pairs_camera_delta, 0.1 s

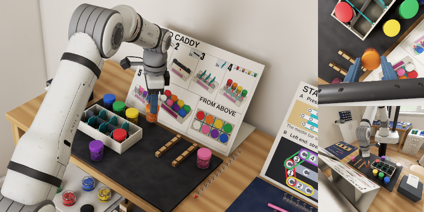R -20 -4 1423, -5 81 58, -12 -58 80, 40. Camera 954, 5 -81 -58

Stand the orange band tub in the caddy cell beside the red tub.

position x=-22 y=-6 z=-11 rotation rx=-0.1 ry=+0.0 rz=+0.0 grip=-10
